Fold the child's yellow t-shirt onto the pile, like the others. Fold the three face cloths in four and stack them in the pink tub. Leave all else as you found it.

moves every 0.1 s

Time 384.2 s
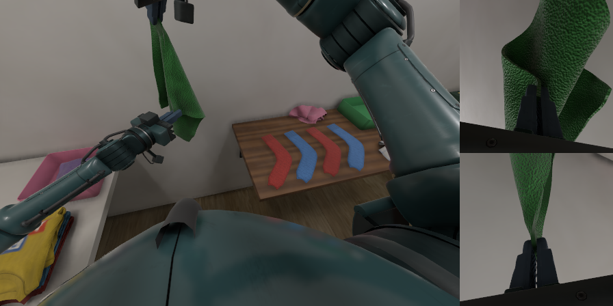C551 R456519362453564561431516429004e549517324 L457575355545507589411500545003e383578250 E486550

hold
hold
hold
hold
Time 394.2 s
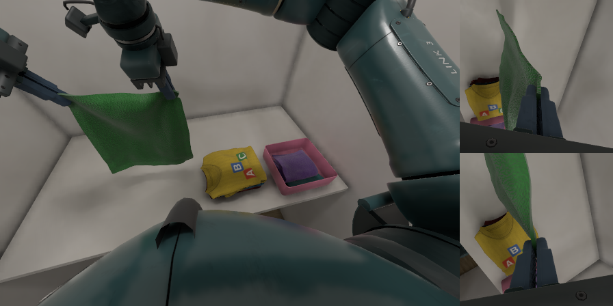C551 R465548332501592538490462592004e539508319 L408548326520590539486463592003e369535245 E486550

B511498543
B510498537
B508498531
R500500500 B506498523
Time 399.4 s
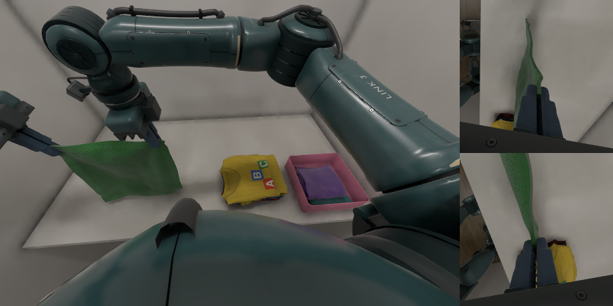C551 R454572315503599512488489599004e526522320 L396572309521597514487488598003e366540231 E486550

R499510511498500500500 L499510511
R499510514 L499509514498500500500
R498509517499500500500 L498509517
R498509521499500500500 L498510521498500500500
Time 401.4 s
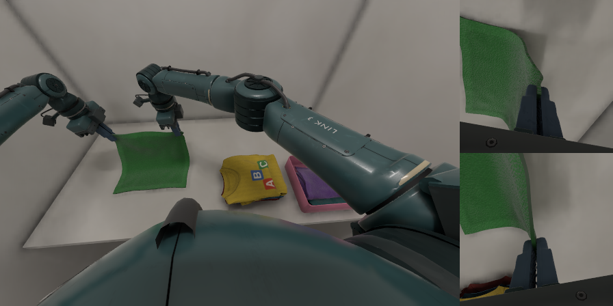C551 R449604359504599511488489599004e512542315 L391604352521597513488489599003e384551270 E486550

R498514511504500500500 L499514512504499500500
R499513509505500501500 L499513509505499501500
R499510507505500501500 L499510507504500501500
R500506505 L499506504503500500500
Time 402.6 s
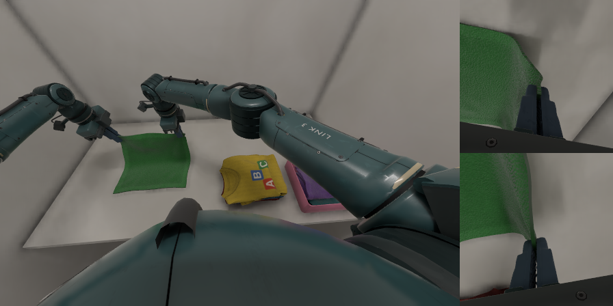C551 R448609362503598518489482598004e510546313 L390609356520596520487482598003e386554270 E486550

R499500488507500501500 L499501491506499501500e483500478
R500501485508500501500 L499501487508499501500
R500501484508500501500 L500501487508499501500
R500502484507500500500 L500501487508499501500
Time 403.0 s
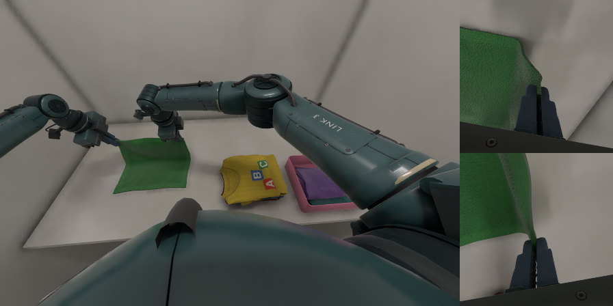C551 R448610356502595530489471595004e518543318 L390610351518593531486471595003e378555260 E486550

R500503484507500501500 L500501486508499502500
R499503483507500501500 L500502484508499502500
R500504482508500501500 L500503483508499501500
R500505482508499500500 L500504483508500501500
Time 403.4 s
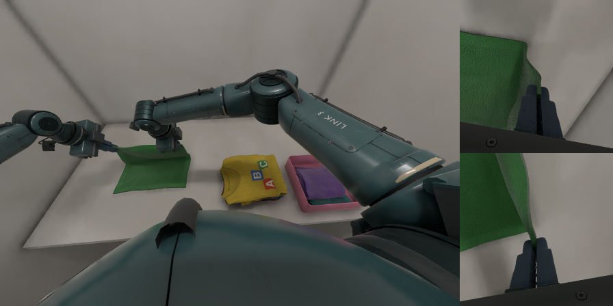C551 R448611348500592540489460591004e521541319 L390611344515590542485460591003e373556248 E486550

R500506482507499500500 L500506482507499501500
R499506482507500501500 L500507482507499501500
R499507482508500501500 L500508482508499501500
R500509482507500500500e494500497 L500508482507500501500
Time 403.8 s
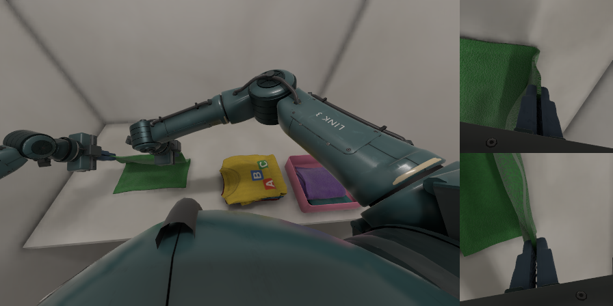C551 R448614341499586550489450586004e520542319 L390614336512585551485450585003e369556237 E486550

R500510482506500500500e492499496 L500509482506500501500
R500510483505500500500e492503496 L500510483506499501500
R500511483505500500500 L501512484506499501500
R500512485505500501500 L501512485505499501500
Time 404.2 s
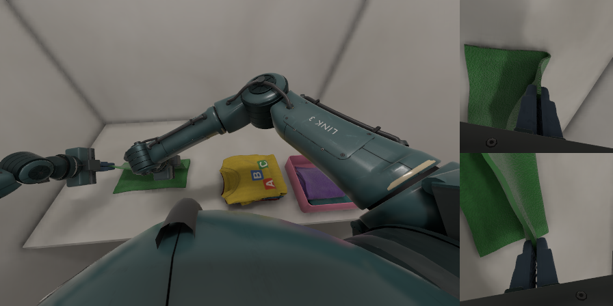C551 R448618333498582557489443582004e517543317 L391618329510580558485443581003e367554227 E486550

R500511487505500501500 L500511487505499501500
R501511488504500500500 L501511488504500501500
R500511490503500500500 L501511489503500501500
R501511491503500500500 L500511491503500501500
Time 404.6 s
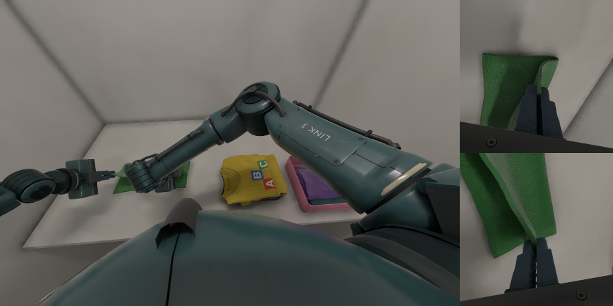C551 R449623328498579562490439578004e514546316 L391623324509577563485439578003e367554222 E486550

R500511491503500500500e497513496 L501511492503500500500
R500511492502500500500e499515497 L501511493
R501510495502500500500e499515497 L501510494502500500500
R501506497 L500506497
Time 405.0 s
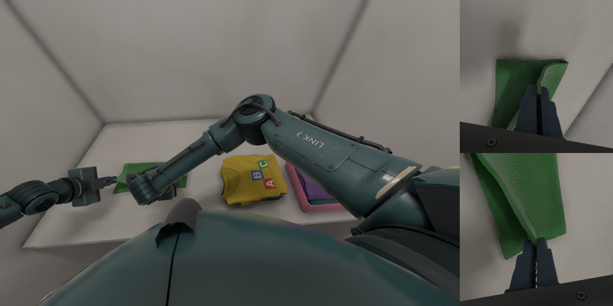C551 R449627325498577564490436576004e513551314 L391627321509575565486436576003e367555220 E486550

L500502499
R500501500
hold
L500500500
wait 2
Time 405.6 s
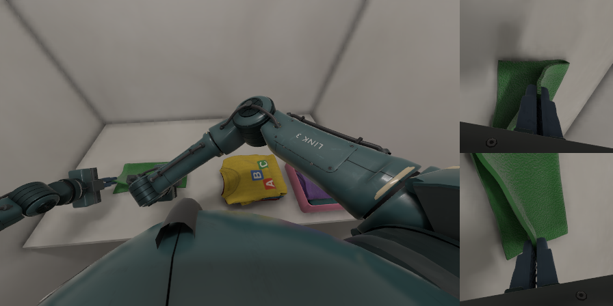C551 R449628325498577564490436576004e513552314 L391628321509575565486436576003e367555220 E486550

R500503499 L500503499
R500506498 L500506498
R500507497 L500508498
R500507497e501510498 L500507498
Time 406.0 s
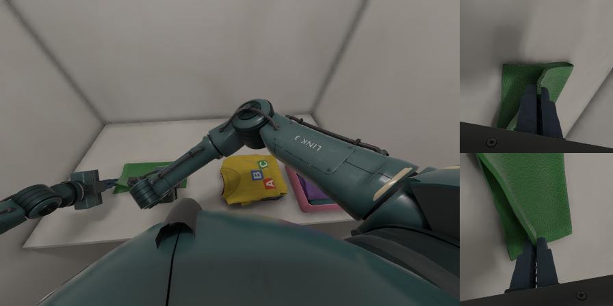C551 R449630325498577564490436576004e513554313 L391630320509575565486436576003e367555220 E486550

R500507497e502513498 L500507498
R501507498e502513498 L500507498
R501508498 L500508497
R501508498 L500507497
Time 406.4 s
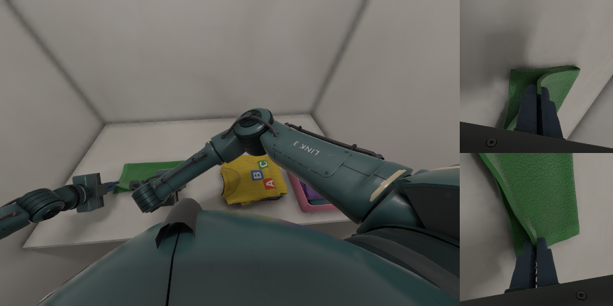C551 R449633323498577564490436576004e514558313 L391633319509575565486436576003e367556220 E486550

R500507497 L500507498
R500506497 L499507499
R500504499
R500502500 L500501499
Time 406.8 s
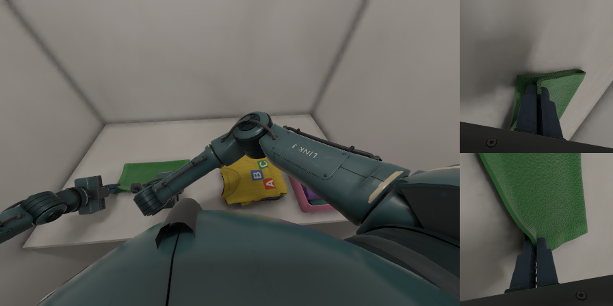C551 R449635323498577564490436576004e514560312 L391635319509575565486436576003e368558220 E486550

hold
hold
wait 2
R500499501500500500507 L500499502500500500510
R500498502500500500515 L499498503500500500516
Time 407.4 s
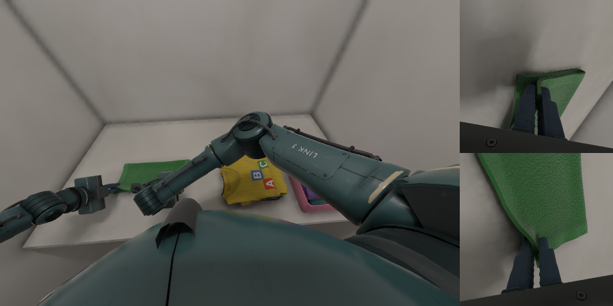C551 R449635323498577564490436576013e514560312 L391635319509575565486436576010e368557220 E486550

R500497504 L499497504
R499496504500500500507 L499497504501500500510
R499497504 L500497503
R500498503 L499497502
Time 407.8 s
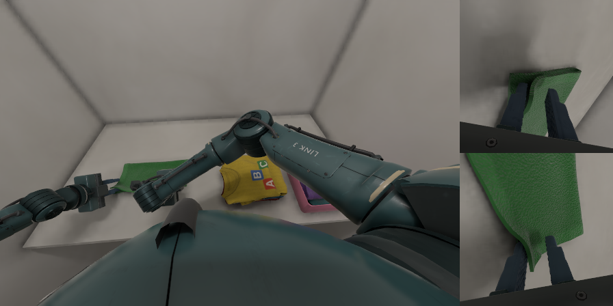C551 R449634324498577564490436576024e514559312 L391634320509575566486436575024e368557221 E486550

L499498502
R500499500 L500500500
R500499496 L501500496
R501499491 L501499491
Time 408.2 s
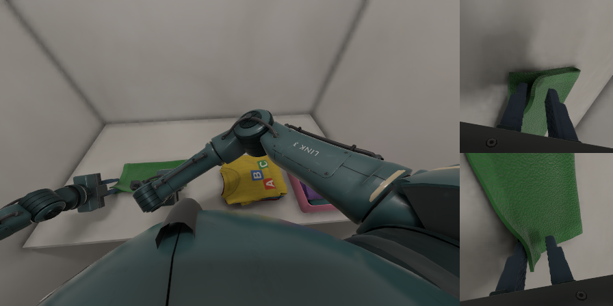C551 R449633323498577564490436576024e514559312 L391634319509575566486436575024e368557220 E486550

R501499488 L501498488
R501498487 L502498487
R501498485 L502498485
R502497484 L502497484
